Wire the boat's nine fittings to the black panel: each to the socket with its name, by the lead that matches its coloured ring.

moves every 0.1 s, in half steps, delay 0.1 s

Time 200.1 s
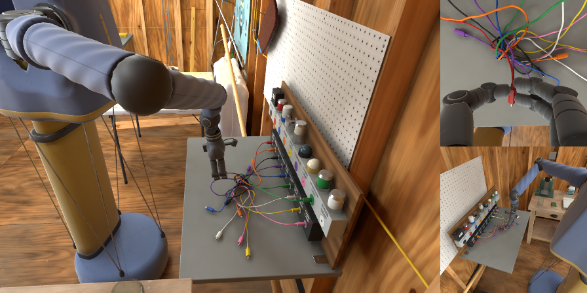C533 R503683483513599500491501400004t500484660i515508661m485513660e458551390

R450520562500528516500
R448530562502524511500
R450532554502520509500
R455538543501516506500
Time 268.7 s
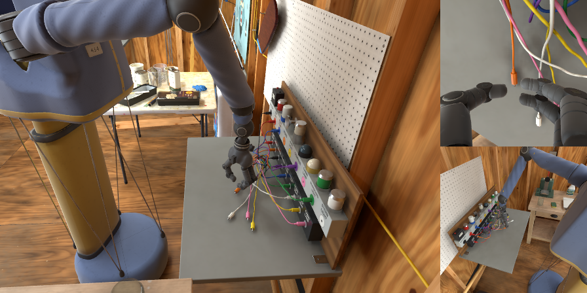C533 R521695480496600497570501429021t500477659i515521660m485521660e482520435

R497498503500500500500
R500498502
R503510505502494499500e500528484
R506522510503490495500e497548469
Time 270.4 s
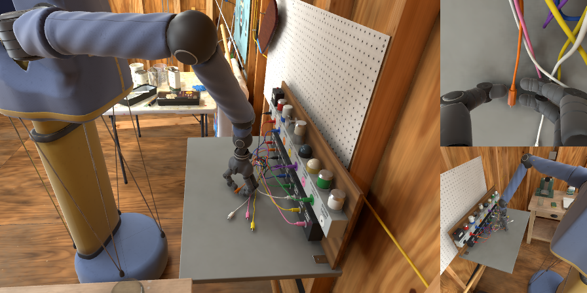C533 R524707482500600501578500438019t500479658i515520660m485520659e482537428

Rt500504500i500495500m500496500
R495502503i500496501m500496501
Rt500503501i500496501m500496501
Rt500498501i500496501m500501501
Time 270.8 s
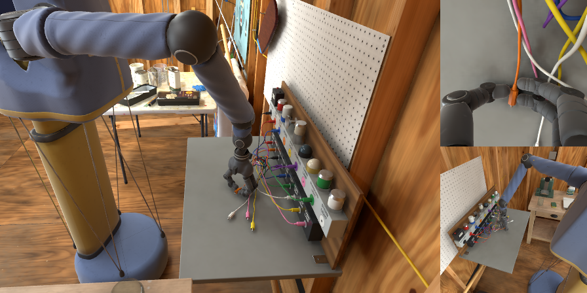C533 R524707482500600501578500438010t500483658i515515660m485516659e482537428

Rt500498500i500495500
Rt500502498i500498498m500498499
Rt500511495i500493496m500492497
Rt500518490i500488492m500486493
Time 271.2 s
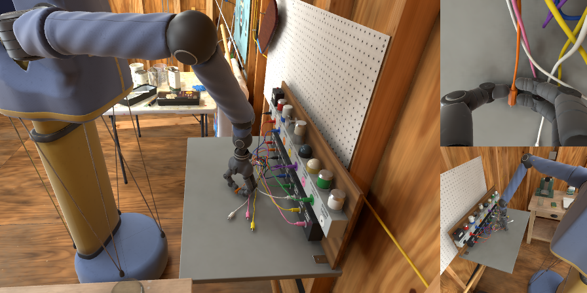C533 R524707482500600501578500438009t500482658i515512660m485516659e481537427

Rt500519488i500485491m500484492
Ri500485492
Rt500517489
hold
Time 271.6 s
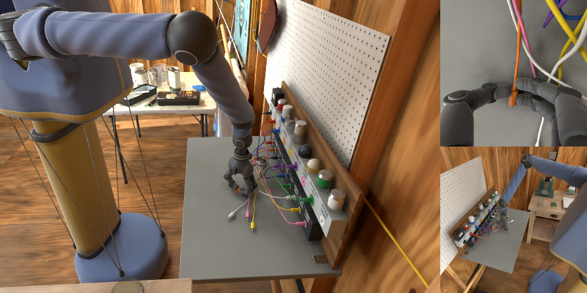C533 R524708482500600501578500438005t500486657i515512659m485515659e482537428

R495498503
R495484503
R497464503500502500500
R497440503500522500500t500515491i500487493m500486493e482492463
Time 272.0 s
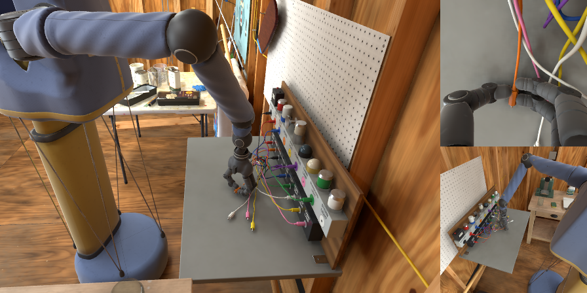C533 R523706482500600501578500437005t500486657i515512659m485515659e481536427

R497428505500546502500t500512493i500489494m500488495e474500445
R494428507500566502500t500514492i500488493m500487494e475508449
R495432511498578501500t500516490i500486492m500485492e475520449
R497440514499582504500t500518489i500484491m500483491e481524460
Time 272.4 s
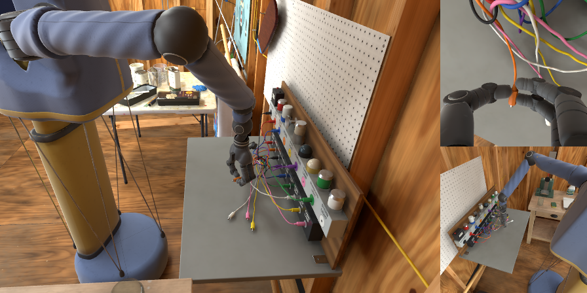C533 R523691483500600500549500413005t500486657i515512659m485515660e476533417

R500442516499584504500
R505442522499584504500
R508446527499584504500
R510450529499584504500
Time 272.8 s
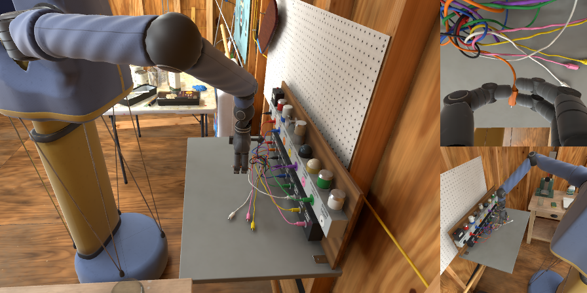C533 R523679487499600501487500401005t500486657i515512660m485515660e473536411

R513452532500584502500
R517454535500584502500e506504510
R520454536501584502500e508490516
R523456540501584502500e511490521
